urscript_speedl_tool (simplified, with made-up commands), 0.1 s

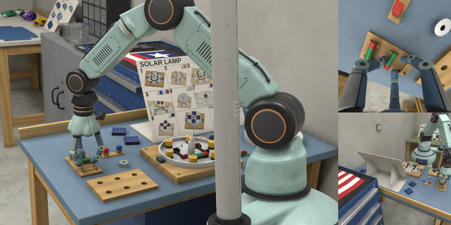R -231 624 1282, 0 100 0, 52 0 -85, 32, tips 0 -24 147, 21 12 147, -21 12 147. Base. Camera 655, 1 34 94, 100 -4 0

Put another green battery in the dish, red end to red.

speedl(in_tool([0.001, -0.002, 0.012, -0.04, 0.00, -0.04]), a=5)
rq_move(212)
set_thumb([0.000, 0.000, 0.000])
set_index([-0.019, -0.015, 0.000])
set_middle([0.026, -0.016, 0.000])
set_base([0.000, 0.000, 0.00])
